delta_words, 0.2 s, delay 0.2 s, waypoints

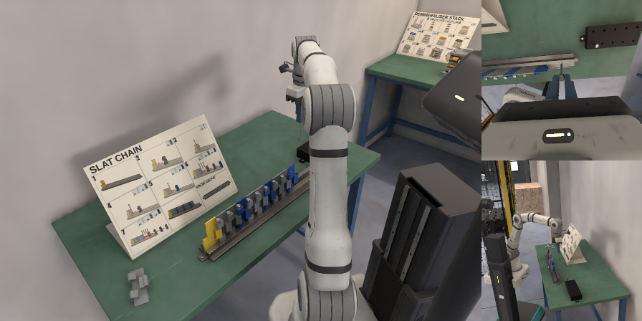R 167 524 957, 0 100 1, 73 0 68, 11. Base. Camera 782, -4 58 81, 100 6 0

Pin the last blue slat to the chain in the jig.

R left 30 down 8 near 98 tipaway 0 close 11 B500500500
